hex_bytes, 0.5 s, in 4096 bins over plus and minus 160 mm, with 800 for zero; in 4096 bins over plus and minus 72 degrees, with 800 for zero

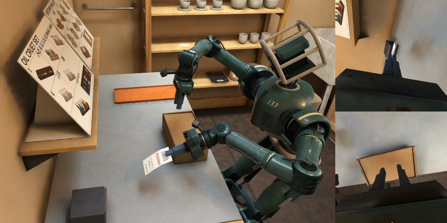R 63 670 1068, -14 99 -3, -22 0 98, 32. L 26 719 801, -92 33 -19, 33 94 6, 0. Base. Camera 1728, 2 55 83, 100 -3 0

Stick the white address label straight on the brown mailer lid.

800800800800800800B4FB7491436B7F07F67FAFFF800800800
